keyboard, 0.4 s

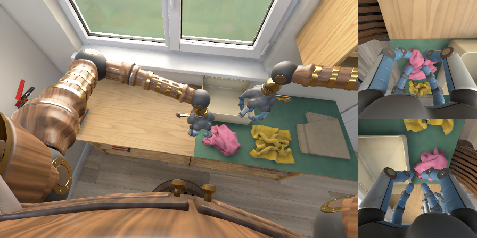R 346 705 415, -9 100 2, -81 -6 -58, 36, tips 0 -28 179, 28 0 179, 0 28 179, -28 0 179. L 121 808 362, 13 99 -3, -58 10 81, 46, tips 0 33 179, 33 0 179, 0 -33 179, -33 0 178. Base. Camera 1780, 0 88 47, 100 0 0

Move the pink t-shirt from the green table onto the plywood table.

R> d22 r2 s8 L> d30 f54 s22 l1
